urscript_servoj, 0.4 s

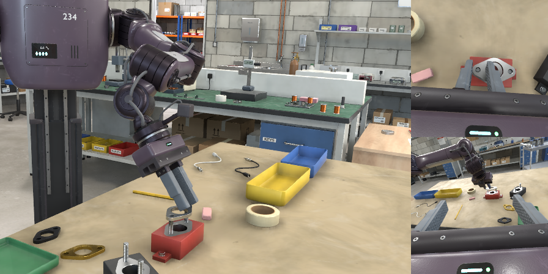R joints -17 37 31 125 -62 24 -125, 441 -201 252, 51 86 -7, 84 -52 -14, 110. L joints 72 16 -68 54 -76 -58 -26, 696 187 79, 45 37 -81, 65 -76 1, 22. Torso joints 718. Camera 1377 -67 362, -90 38 -22, 38 93 5
servoj([-0.2921, 0.6491, 0.5325, 2.1865, -1.0753, 0.4174, -2.1893]) # right
rq_move(0) # right
servoj([1.2483, 0.2801, -1.1846, 0.9395, -1.3195, -1.0095, -0.4556]) # left
rq_move(203) # left
set_torso([0.718])

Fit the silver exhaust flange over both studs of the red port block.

servoj([1.2445, 0.2805, -1.1900, 0.9371, -1.3072, -1.0068, -0.4631]) # left
rq_move(255) # left
